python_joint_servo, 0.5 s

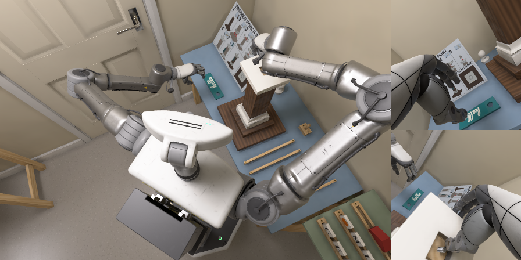R joints 127 49 -111 118 87 -37 44, 596 10 1146, 9 -16 -98, 61 79 -8, 51, tips 13 17 134, 25 84 135, 7 84 136, -11 84 131. L joints 19 80 -57 117 -17 -9 83, 542 301 859, 31 -21 -93, -76 53 -37, 54, tips 13 -16 134, 25 -86 135, 6 -86 135, -11 -86 131. Torso joints 719. Base. Camera -39 -141 1997, 27 25 -93, 51 -86 -8
right.servo_j([2.220, 0.848, -1.938, 2.064, 1.526, -0.639, 0.768])
right.gripper.move(0.051)
right.move_thumb(0.013, 0.017, 0.134)
right.move_index(0.025, 0.084, 0.135)
right.move_middle(0.007, 0.084, 0.136)
right.move_ring(-0.011, 0.084, 0.131)
left.servo_j([0.325, 1.399, -0.998, 2.034, -0.289, -0.165, 1.456])
left.gripper.move(0.054)
left.move_thumb(0.013, -0.016, 0.134)
left.move_index(0.025, -0.086, 0.135)
left.move_middle(0.006, -0.086, 0.135)
left.move_ring(-0.011, -0.086, 0.131)
torso.move(0.719)
base.move(0.000, 0.000, 0.000)

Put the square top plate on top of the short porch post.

right.servo_j([2.222, 0.847, -1.937, 2.063, 1.533, -0.642, 0.764])
right.gripper.move(0.043)
right.move_thumb(0.012, 0.022, 0.133)
right.move_index(0.025, 0.081, 0.135)
right.move_middle(0.007, 0.082, 0.136)
right.move_ring(-0.011, 0.083, 0.131)
left.move_middle(0.006, -0.085, 0.135)
